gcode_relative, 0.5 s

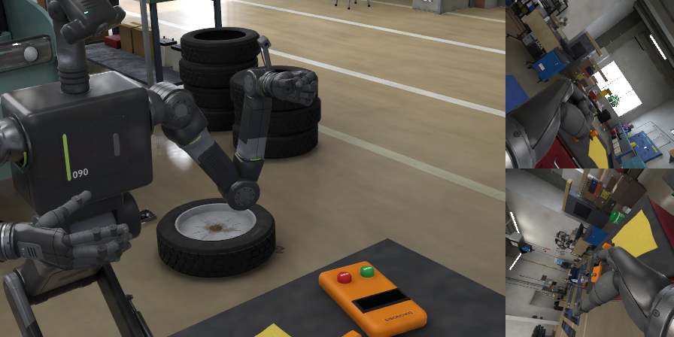R 490 -166 228, -3 99 17, 98 6 -20, 96, tips 15 -12 123, 21 106 124, 4 106 125, -13 107 122, -28 104 102. L 303 399 288, 72 -68 13, -67 -74 -7, 0, tips 21 -44 80, 17 -48 125, 6 -44 74, -10 -40 66, -22 -38 60. Camera 1447 -555 719, -75 54 -39, 60 80 -4

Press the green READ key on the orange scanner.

T2 G91 G1 X76.4 Y-32.0 Z-28.1 A19.6 B3.3 C0.3 S0.0
